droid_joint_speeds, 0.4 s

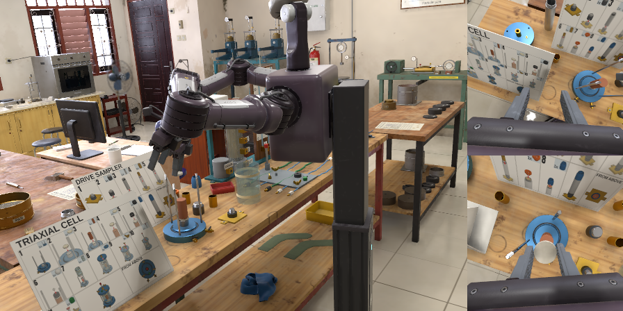R joints 103 12 -106 88 -72 0 -23, 537 5 262, 24 4 -97, 16 -99 0, 37. L joints 117 69 -97 134 -84 -8 -26, 456 246 375, 50 0 -87, 0 -100 0, 50. Torso joints 811. Base. Camera -287 1324 759, 39 -88 -28, -92 -38 -8

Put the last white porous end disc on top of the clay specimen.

[-0.20, -0.02, -0.12, -0.06, 0.17, -0.16, -0.06, 0.72, 0.00, 0.00, 0.00, 0.00, 0.00, 0.00, 0.00, 0.55, 0.000, 0.000, 0.000, 0.000]
